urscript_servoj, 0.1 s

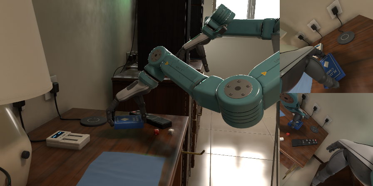R joints 106 26 -81 127 -120 103 -85, 470 -55 189, 0 0 -100, 100 0 0, 96, tips 15 -12 123, 21 106 124, 4 106 125. L joints 65 31 -49 94 24 -88 65, 645 213 53, 3 -7 -100, -92 -38 0, 87, tips 15 4 124, 21 -97 125, 4 -98 125. Torso joints 179. Camera 399 985 336, 25 -94 -23, -97 -26 -1
servoj([1.8416, 0.4476, -1.4081, 2.2145, -2.1031, 1.7950, -1.4827]) # right
rq_move(0) # right
set_thumb([0.015, -0.012, 0.123]) # right
set_index([0.021, 0.106, 0.124]) # right
set_middle([0.004, 0.106, 0.125]) # right
servoj([1.1390, 0.5394, -0.8601, 1.6392, 0.4212, -1.5406, 1.1346]) # left
rq_move(24) # left
set_thumb([0.015, 0.004, 0.124]) # left
set_index([0.021, -0.097, 0.125]) # left
set_middle([0.004, -0.098, 0.125]) # left
set_torso([0.179])

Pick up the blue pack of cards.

servoj([1.8426, 0.4476, -1.4073, 2.2153, -2.1021, 1.7963, -1.4822]) # right
servoj([1.0419, 0.6977, -0.8025, 1.8395, 0.6320, -1.3615, 0.9932]) # left
rq_move(64) # left
set_thumb([0.016, -0.019, 0.126]) # left
set_index([0.021, -0.081, 0.127]) # left
set_middle([0.004, -0.090, 0.125]) # left
